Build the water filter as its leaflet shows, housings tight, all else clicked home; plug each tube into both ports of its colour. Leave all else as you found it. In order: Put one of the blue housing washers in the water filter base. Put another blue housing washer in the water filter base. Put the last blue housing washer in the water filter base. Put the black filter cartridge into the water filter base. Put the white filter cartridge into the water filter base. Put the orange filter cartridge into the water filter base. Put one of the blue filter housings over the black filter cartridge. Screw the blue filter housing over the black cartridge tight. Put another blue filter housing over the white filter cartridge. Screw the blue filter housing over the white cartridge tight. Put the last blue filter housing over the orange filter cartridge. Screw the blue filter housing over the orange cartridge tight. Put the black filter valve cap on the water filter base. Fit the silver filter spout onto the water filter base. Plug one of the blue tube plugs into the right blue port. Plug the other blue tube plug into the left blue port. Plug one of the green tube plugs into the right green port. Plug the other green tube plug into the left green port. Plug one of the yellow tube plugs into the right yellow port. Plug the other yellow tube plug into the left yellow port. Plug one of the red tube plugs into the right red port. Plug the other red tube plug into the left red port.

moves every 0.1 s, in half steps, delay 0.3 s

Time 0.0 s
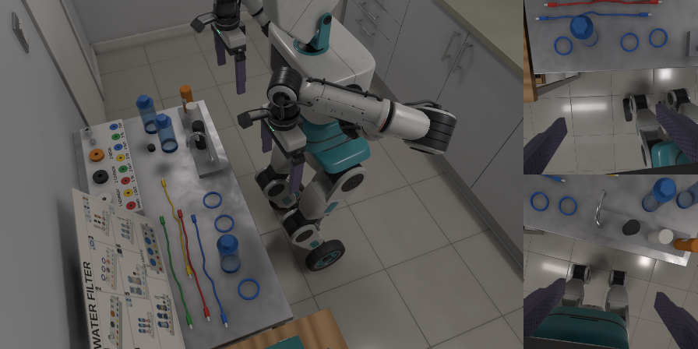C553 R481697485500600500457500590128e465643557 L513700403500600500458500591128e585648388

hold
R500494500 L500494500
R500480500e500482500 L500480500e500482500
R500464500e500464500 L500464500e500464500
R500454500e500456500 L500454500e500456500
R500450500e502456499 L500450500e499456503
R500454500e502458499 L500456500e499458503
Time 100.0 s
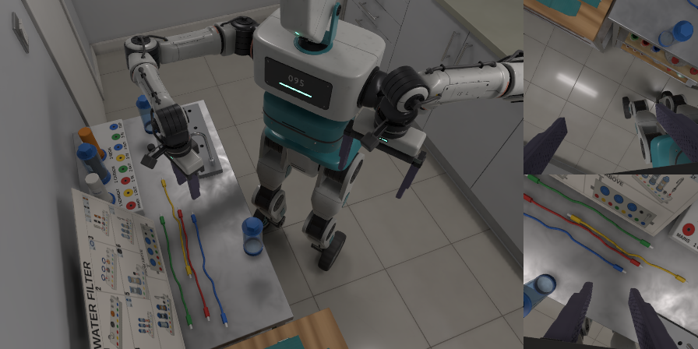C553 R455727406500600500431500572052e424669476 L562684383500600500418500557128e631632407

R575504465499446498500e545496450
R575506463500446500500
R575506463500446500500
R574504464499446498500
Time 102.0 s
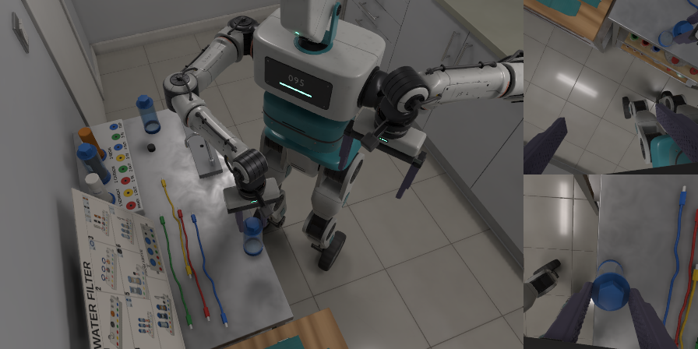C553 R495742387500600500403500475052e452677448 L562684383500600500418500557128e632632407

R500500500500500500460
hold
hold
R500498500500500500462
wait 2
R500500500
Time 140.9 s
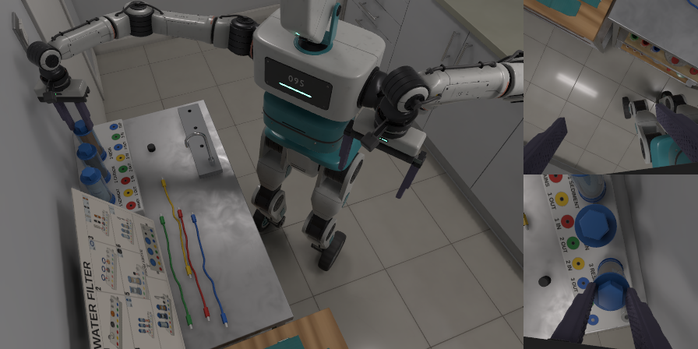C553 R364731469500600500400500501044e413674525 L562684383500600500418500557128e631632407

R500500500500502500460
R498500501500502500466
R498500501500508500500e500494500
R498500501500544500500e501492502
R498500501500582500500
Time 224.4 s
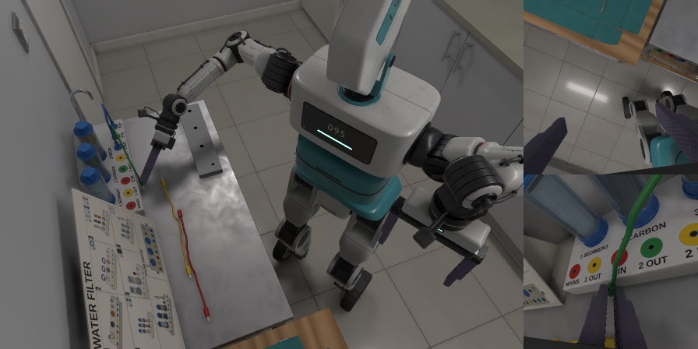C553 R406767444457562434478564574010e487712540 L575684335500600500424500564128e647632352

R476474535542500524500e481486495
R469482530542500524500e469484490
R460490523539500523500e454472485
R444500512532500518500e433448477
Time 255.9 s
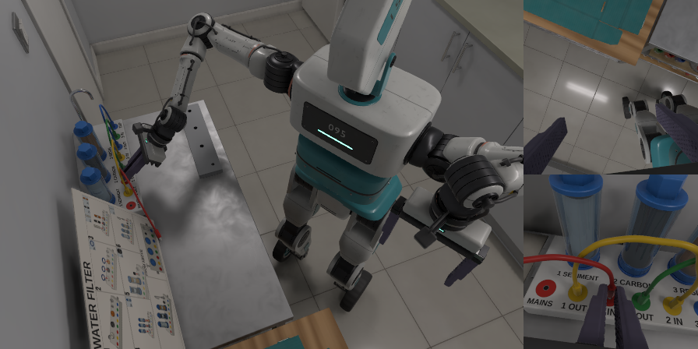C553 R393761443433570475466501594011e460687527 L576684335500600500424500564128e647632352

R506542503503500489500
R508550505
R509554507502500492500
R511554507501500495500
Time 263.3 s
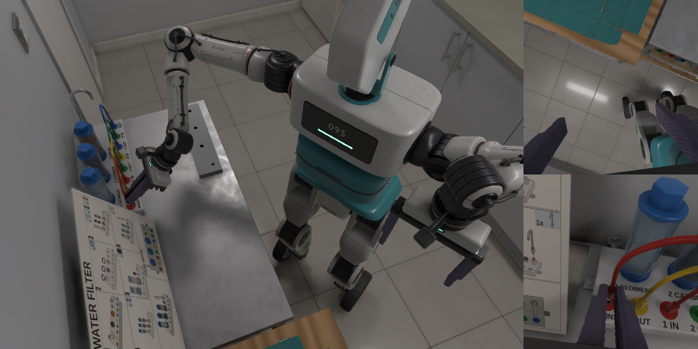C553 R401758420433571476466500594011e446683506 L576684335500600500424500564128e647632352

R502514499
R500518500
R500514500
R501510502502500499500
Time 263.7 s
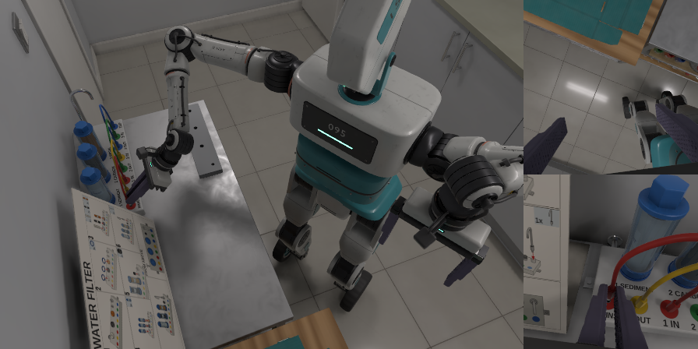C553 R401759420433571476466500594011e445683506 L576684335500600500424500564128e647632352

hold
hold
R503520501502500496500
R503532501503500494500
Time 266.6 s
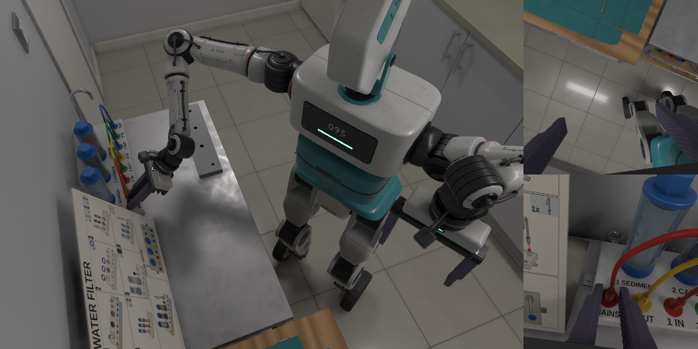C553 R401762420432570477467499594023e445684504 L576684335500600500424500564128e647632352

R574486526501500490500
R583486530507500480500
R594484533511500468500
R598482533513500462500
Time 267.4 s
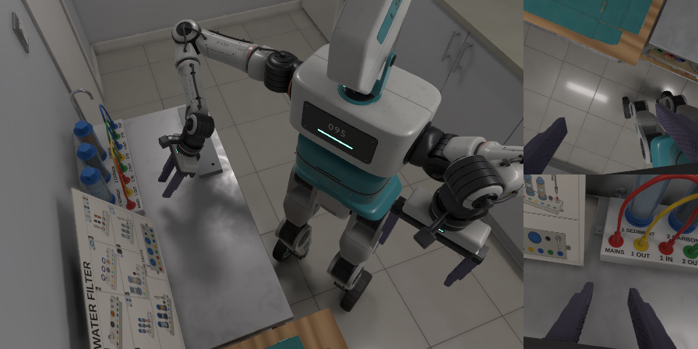C553 R429757430451585482466500594050e450683514 L576684335500600500424500564128e647632352

hold
hold
hold
hold
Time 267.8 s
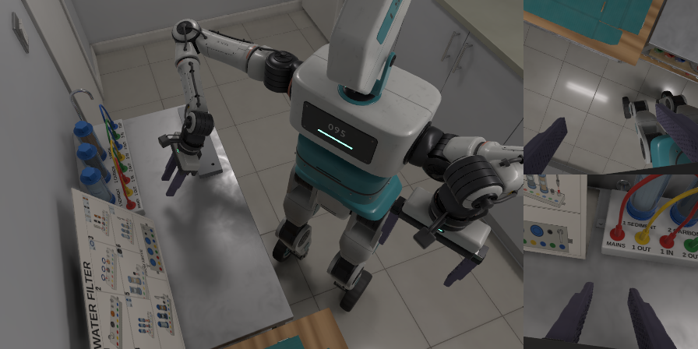C553 R429757430453587483466500594050e450683514 L576684335500600500424500564128e647632352

hold
hold
hold
hold
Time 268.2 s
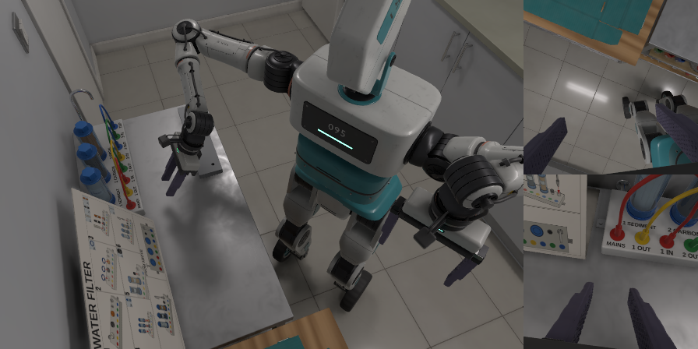C553 R429757430453587483466500594050e450683514 L576684335500600500424500564128e647632352

hold
hold
hold
hold
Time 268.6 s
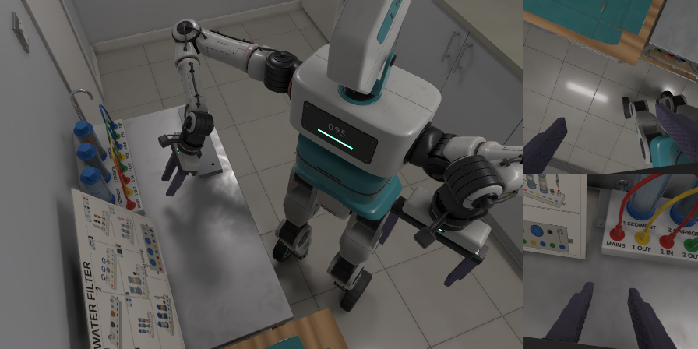C553 R429757430453587483466500594050e450683514 L576684335500600500424500564128e647632352

done
